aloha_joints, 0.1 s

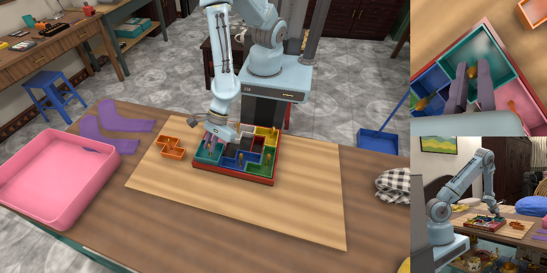R joints 26 43 27 117 -119 29 -69, 603 -81 81, 48 -19 -86, -38 -92 -1, 13. Torso joints 511. Base. Camera 1033 124 625, -62 -30 -72, -36 93 -8
[0.448, 0.754, 0.464, 2.041, -2.074, 0.509, -1.196, 0.18, 0.511, 0.000, 0.000, 0.000]

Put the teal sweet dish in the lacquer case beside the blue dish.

[0.450, 0.767, 0.468, 2.041, -2.102, 0.518, -1.177, 0.10, 0.511, 0.000, 0.000, 0.000]
